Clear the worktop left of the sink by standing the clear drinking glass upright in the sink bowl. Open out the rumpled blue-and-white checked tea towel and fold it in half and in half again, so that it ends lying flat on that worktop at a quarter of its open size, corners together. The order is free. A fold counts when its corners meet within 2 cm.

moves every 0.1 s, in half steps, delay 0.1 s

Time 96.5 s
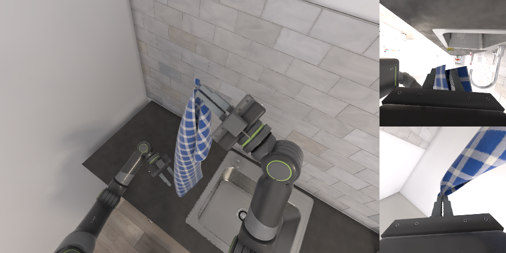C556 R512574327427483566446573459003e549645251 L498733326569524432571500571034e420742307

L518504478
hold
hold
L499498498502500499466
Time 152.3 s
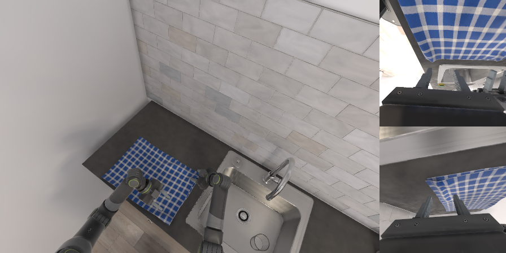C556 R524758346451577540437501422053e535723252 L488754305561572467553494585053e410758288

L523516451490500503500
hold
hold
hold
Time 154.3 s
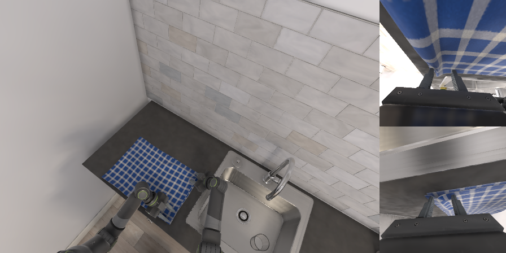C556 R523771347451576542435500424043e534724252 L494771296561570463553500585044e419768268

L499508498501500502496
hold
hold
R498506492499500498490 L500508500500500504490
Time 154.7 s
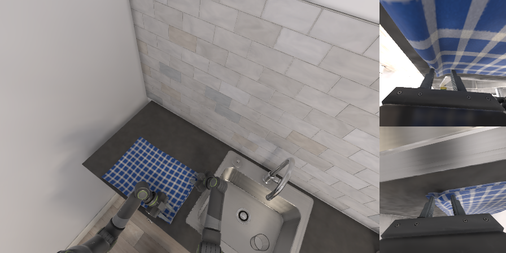C556 R523771347451576542435500424040e534724252 L494771296561570463553499585041e419768268

R496506488499500498490 L503508505500500504490
R493506486498500501490 L506508508499500503490
R490506485498500501490 L507508510501500502490
R490508485500500500490 L508508512501500502490
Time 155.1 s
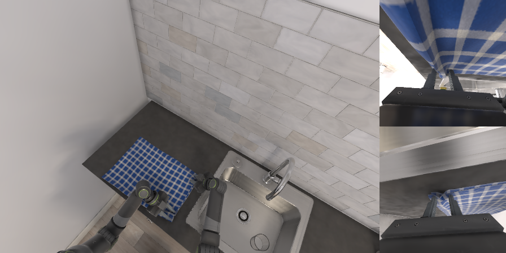C556 R522771346452576543435501424030e533727251 L495771298561570462553500585030e419768270

R489508483 L506508513
R488508484 L506508513501498502490
R490508485497500499490 L506508513502498504490
R491508487496500500490 L505508511502498504491
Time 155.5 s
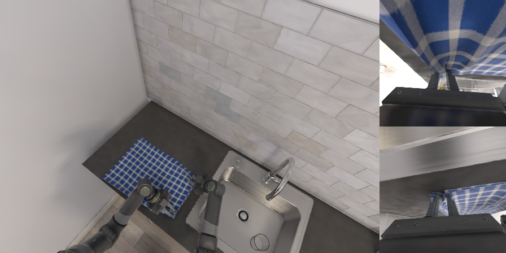C556 R520770343452576543434502425015e531732248 L496771300561570462553499585014e420767272

R496508491496500500492 L504508504501500502493
R499508494498500501495 L501508502501500502494
L500508500499498503494
R500500496 L500500500499498503494
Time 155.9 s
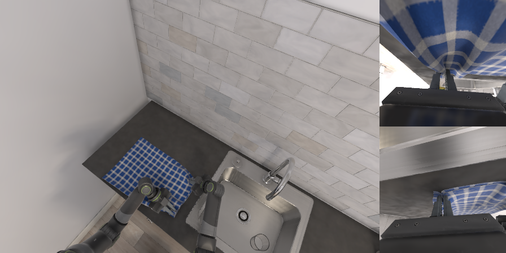C556 R519771342452576543434501425004e530733247 L497771301561570462553499585012e421766273

R500486496497500499500 L499486498501500502494
R500472496 L501472497
R500462496 L500462496
R499468494 L500470496
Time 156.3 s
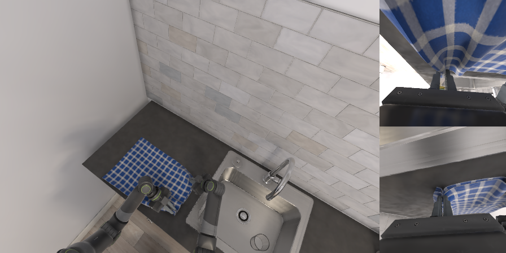C556 R520767343452577542434500425003e530733248 L497767302560570463553500585011e422766274

L500486496
hold
hold
hold
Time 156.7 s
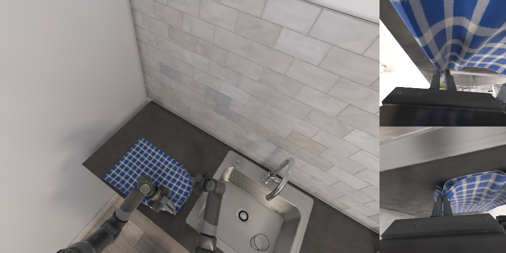C556 R519764342452577542434500425003e530733248 L497764301560570463553500585011e422765276

hold
hold
R500498496
L499500498
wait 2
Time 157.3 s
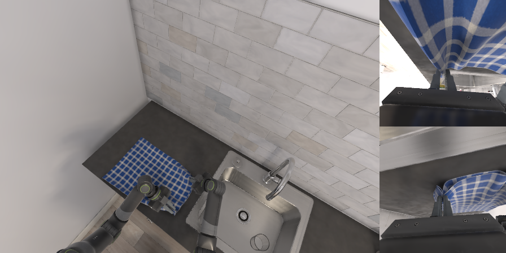C556 R520764342452577542434500425003e530733248 L497764301560570463553500585011e422765276

hold
R504462494504498504500 L502462495497500495500
R509426491509498509500 L505426493495500489500
R511414490512498510500 L507414492494500487500
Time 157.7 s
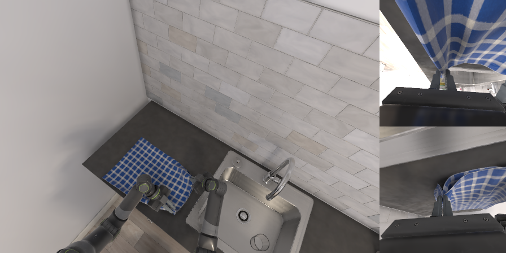C556 R520759342450575544435500424003e531733248 L497759301562568462553500585011e421764278

R509416491511496513500 L507416492494500487500
R509416491511496513500 L507416492493500486500
R513416489510498511500 L506414490493500486500
R513412489511498508500 L508412489496498487500
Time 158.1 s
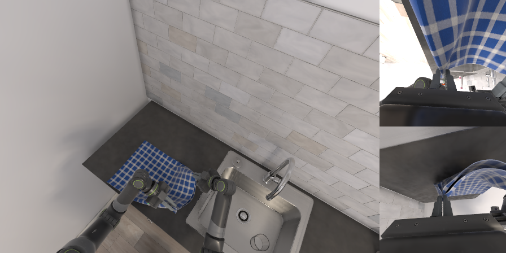C556 R522740341443566548436501423003e536731248 L498740300569560459552499585011e420759288

R513408489512498507500 L510410488497496486500
R513408487512500507500 L512408488498496483500
R516408488512500507500 L513406487499498485500
R516408488512500507500 L513406487499498485500
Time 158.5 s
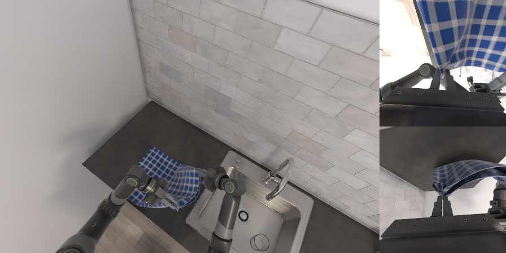C556 R525720339439559553436504423003e542727248 L500720298576551460550494587011e420752298

R515406486512500507500 L514406488499496485500
R513408487512500505500 L514408488499496485500
R513408487512500505500 L513408487499498485500
R513412487511500508500 L512412488499496485500
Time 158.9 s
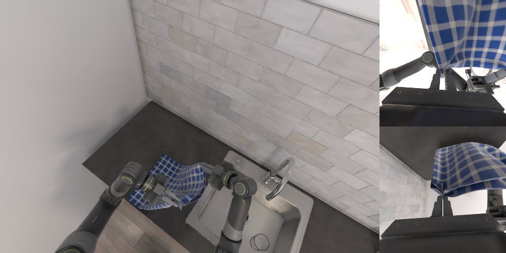C556 R529700337437551558436508424003e549719250 L503700296582542461547489588011e423741308

R513416489510500506500 L512416488500496487500
R511420490511502504500 L510420488501498488500
R511424490512502505500 L508424489502496490500
R509426491512502505500 L508428489503496492500
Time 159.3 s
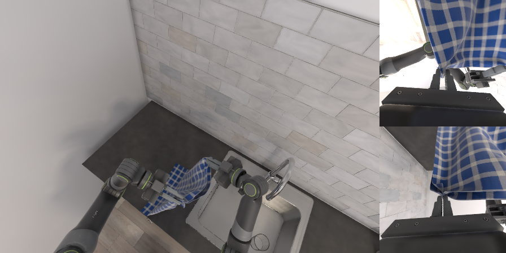C556 R532682335435544563435512425003e555711250 L506681294587534464543485589011e427730316

R509428491511502504500 L508428489503496492500
R508426489511502504500 L509426491503496492500
R508428489511502504500 L507426492503496492500
R509428491511502504500 L506426490503496492500
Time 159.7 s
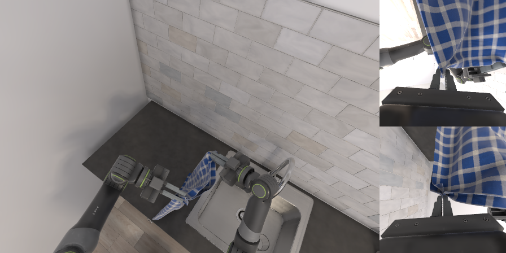C556 R534665334435536567434515427003e559702251 L508665293590530467539481590011e432717321

R509432491511502504500 L506432490503496492500
R505458491 L505458493
R502486495 L502484495
hold
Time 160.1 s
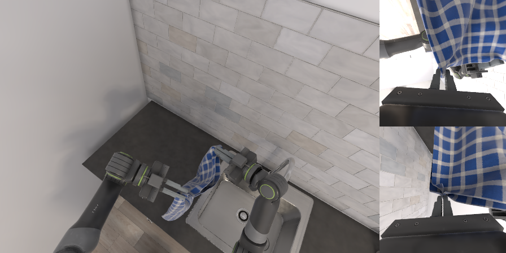C556 R535654333435531569433518428003e562695251 L509654292592526470537478590011e436706325

L499500498
hold
hold
hold
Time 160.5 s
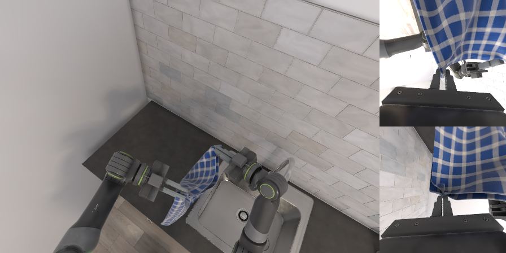C556 R535654333435531569433518428003e562695251 L509654292592526469536478590011e437706325

hold
hold
hold
hold
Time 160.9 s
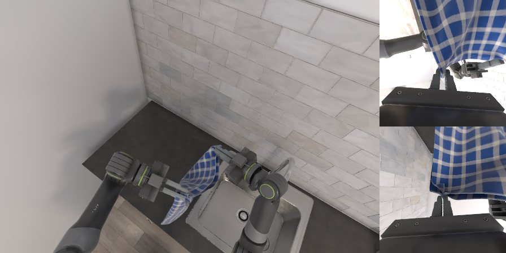C556 R535654333435531569433518428003e562695251 L509654292592526469536478590011e437706325

hold
hold
hold
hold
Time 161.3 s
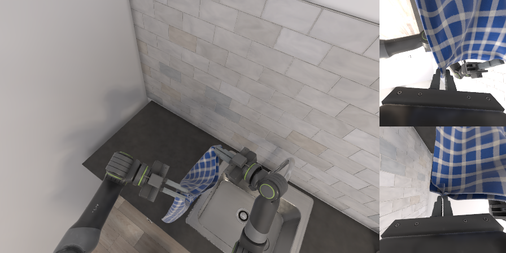C556 R535654333435531569433518428003e562695251 L509654292592526469536478590011e437706325

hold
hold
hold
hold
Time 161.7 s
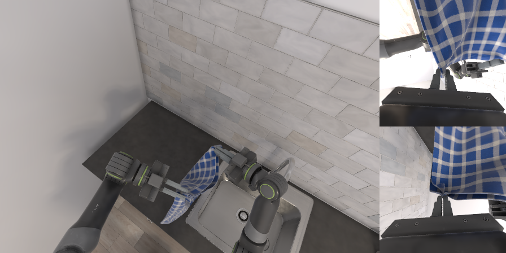C556 R535654333435531569433518428003e562695251 L509654292592526469536478590011e437706325

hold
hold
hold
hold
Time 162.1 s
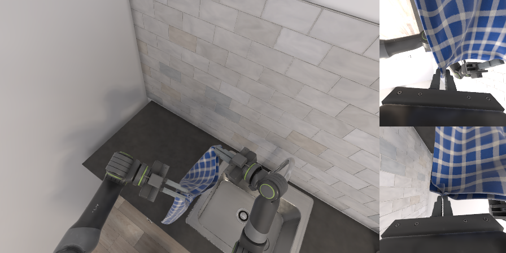C556 R535654333435531569433518428003e562695251 L509654292592526469536478590011e437706325

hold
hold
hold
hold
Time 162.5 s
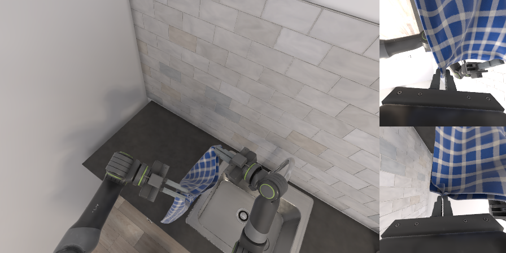C556 R535654333435531569433518428003e562695251 L509654292592526469536478590011e437706325

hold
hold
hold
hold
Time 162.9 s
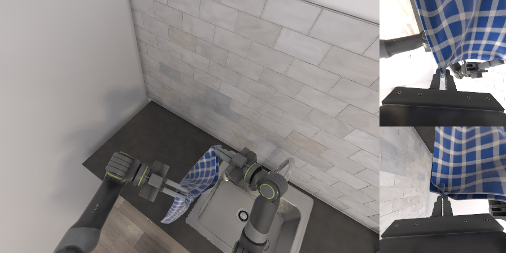C556 R535654333435531569433518428003e562695251 L509654292592526469536478590011e437706325

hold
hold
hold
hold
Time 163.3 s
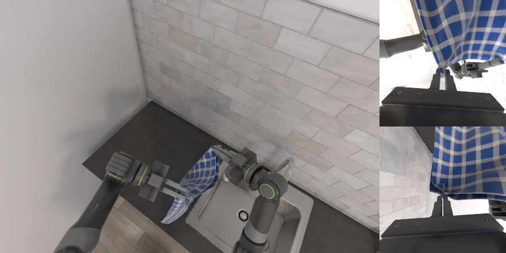C556 R535654333435531569433518428003e562695251 L509654292592526469536478590011e437706325

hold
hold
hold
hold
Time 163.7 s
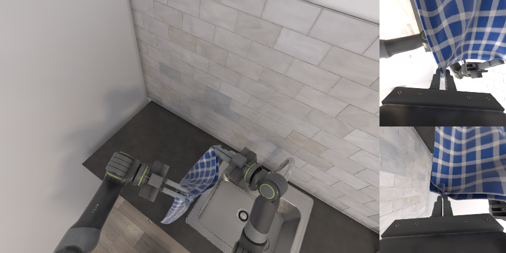C556 R535654333435531569433518428003e562695251 L509654292592526469536478590011e437706325

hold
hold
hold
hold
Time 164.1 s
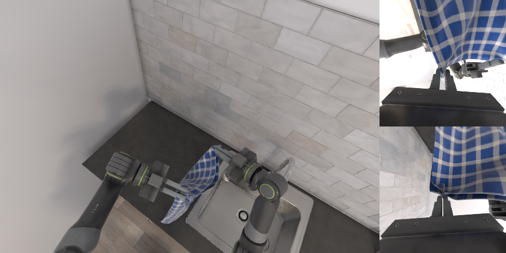C556 R535654333435531569433518428003e562695251 L509654292592526469536478590011e437706325

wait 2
R505510493 L512510488496502493500
R512522488498498501500 L525524479492504488500
R513526487496498502500 L531528476488504486500
R511524490496498502500 L525526479488504486500
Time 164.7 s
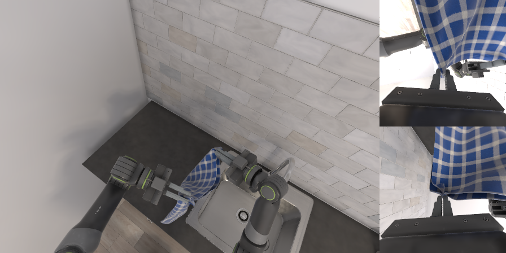C556 R537658332434532568433517428003e563697250 L512657290592519467537480591011e440713322

R496524500498498501500 L504526494491506491500
R476524510498498501500 L478526509494504496500
R458526523496496502500 L455526527495504498500
R446526531496496502500 L442524535
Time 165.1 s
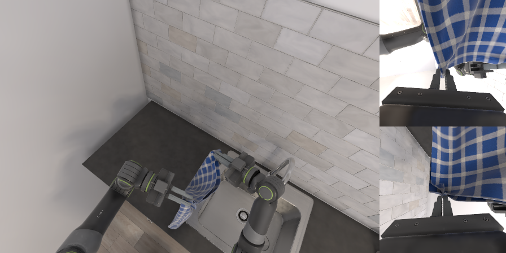C556 R535664333433532567434515426003e561701250 L512664290592511463539483591011e438724317

R443524535496498502500 L439524539496504502500
R447524533496498502500 L440524536497504504500
R450526529496498502500 L443526535499504503500
R450530529497498504500 L443530535497504504500
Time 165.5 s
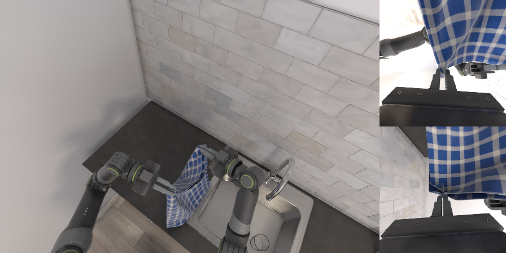C556 R522670342431534564436511424003e552703254 L498670299591512460541486590011e412724319

R449536532498496505500 L443536535498504505500
R445540534498496505500 L443540537499504507500
R443542535497496504500 L443542537498504510500
R445542534497496504500 L442542535498504510500
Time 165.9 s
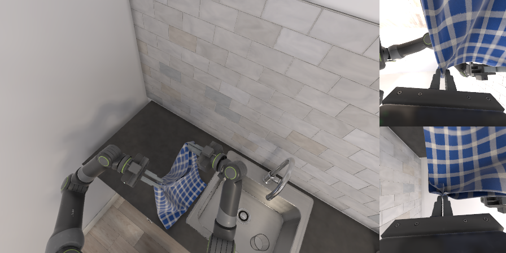C556 R510678350428532561438508422003e543705258 L485678308589515457544490589011e388720315

R448542530498498505500 L443544533499506507500
R450544529498498505500 L446544531500506509500
R453546527496496504500 L452546528501504511500
R455546527496496504500 L455548527501504511500
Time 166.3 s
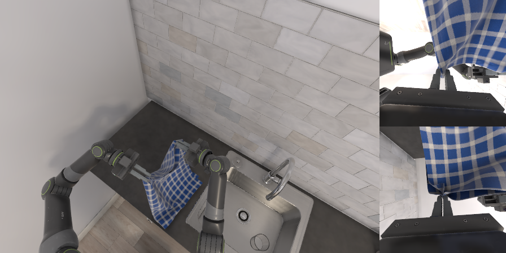C556 R498689358425531558440504420003e534705260 L472688316586521454548494587011e373716310

R457550526497498504500 L455550527501504511500
R461548521496498502500 L459548525503504510500
R476528510 L477528512501502506500
L493508499
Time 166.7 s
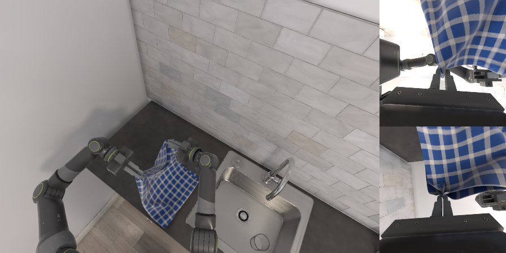C556 R489699364423531555442500419003e527701262 L463699323583526452551497586011e367715306

L502498495
hold
hold
hold
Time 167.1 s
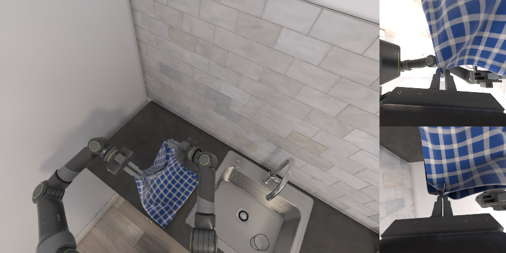C556 R489700364423531556441500419003e527701262 L463699323583527452551497586011e367715305

hold
L498498496
hold
hold
hold
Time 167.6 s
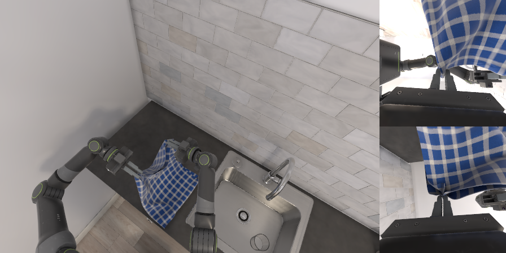C556 R489700365423531556441500419003e527701262 L463699323583527452551497586011e367715305

hold
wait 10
R524472477502500499500 L525472479502498495500
R549446460504502496500 L552446461502496490500
R561438452504506496500 L564436453502494490500
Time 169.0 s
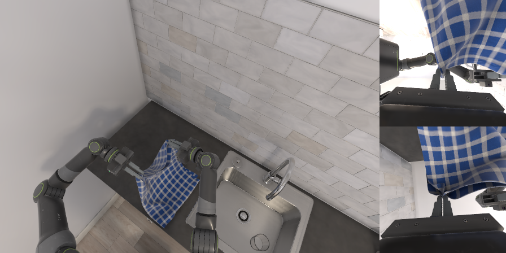C556 R492696362424532556441501419003e528702262 L466695320584525453550495587011e368715306

R559438453504504496500 L562438454501494488500
R554438456504504496500 L558438456501496488500
R553440458504504496500 L557440456501496488500
R554442460504504496500 L557440456501494488500
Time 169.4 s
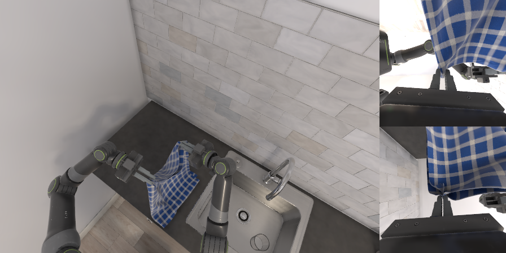C556 R505682353427533560438506422003e537705259 L480682311588519456546491588011e378717312

R553442458504504496500 L557442456501494488500
R553444458503504496500 L555444457501496488500
R552448461503502496500 L552448461500498491500
R549450463502502495500 L549452463501498493500
